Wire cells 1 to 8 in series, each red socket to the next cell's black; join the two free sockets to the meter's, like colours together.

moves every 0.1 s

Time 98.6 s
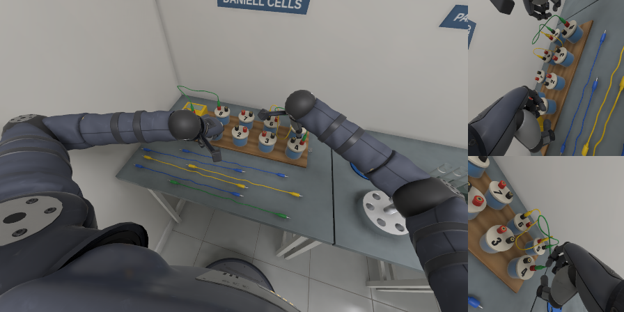C553 R561614364536593493520499598009t518530607i518564608m506543574r490540566l479539560e595578286 L477617358471592525435500424009t517470606i517436608m507457574r490460566l478461559e396567315

R487533474498503493500 L458525527504485505500
R487535475498503493500 L459527526504484505500
R488536476498503493500 L459529526504484506500
R488537478497503493500 L461532525503484506500
R490538480497503493500e486516498 L463534523503485505500
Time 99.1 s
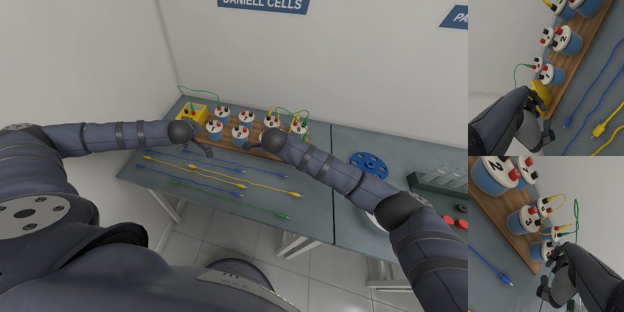C553 R555633351547588488525500597009t518530607i518564608m506543574r490540566l479539560e590588283 L455632371455587520459500409009t517470606i517436608m507457574r490460566l478461559e393569311

R491539483498503493500e486515497 L468537521503486505500e507511503
R493538487499502495500e486515496 L473539518502488505500
R496530492499501497500 L483533511501492503500
R499521496 L492525504
R500512498 L498514502
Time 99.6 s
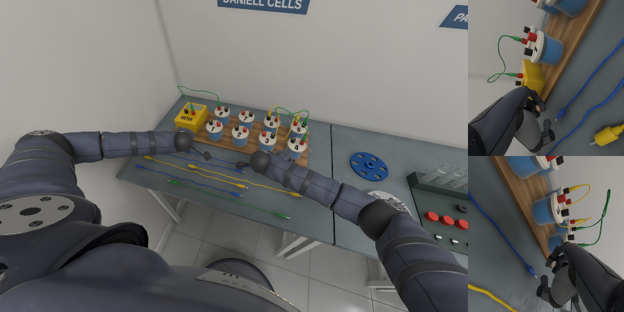C553 R552649346552584485528500596009t518530607i518564608m506543574r490540566l479539560e584595281 L444649377448584514473500404009t517470606i517436608m507457574r490460566l478461559e397576312

R500505499 L499506500
L500501500
hold
R500500500
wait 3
R501508500 L500507500500501501500
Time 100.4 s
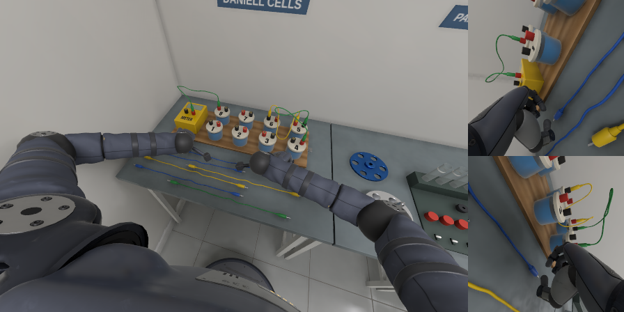C553 R552650346552584485528500596009t518530607i518564608m506543574r490540566l479539560e584596281 L444650378448584515473500404009t517470606i517436608m507457574r490460566l478461559e397576312

R502515500 L501515500
R501517499 L501517499
R500514500 L500515499501501500500
R500511500 L500511500
R500508500 L500508500
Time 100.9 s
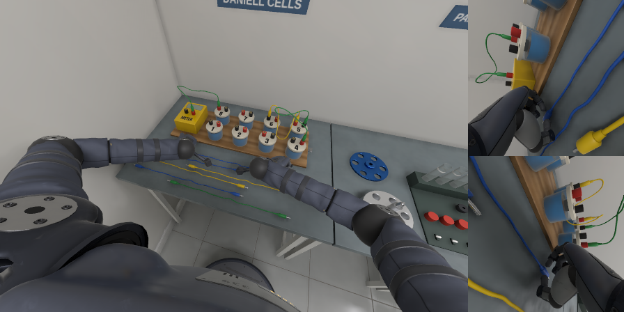C553 R553658346552584485528500596009t518530607i518564608m506543574r490540566l479539560e582599279 L444658378447584516471500404009t517470606i517436608m507457574r490460566l478461559e399580312

R500505500 L500505499
R500503500 L500503499
L500502500
Rt500499500 Li500501499
Ri500499500
Rt500504500i500495500 Lt500496501i500505500
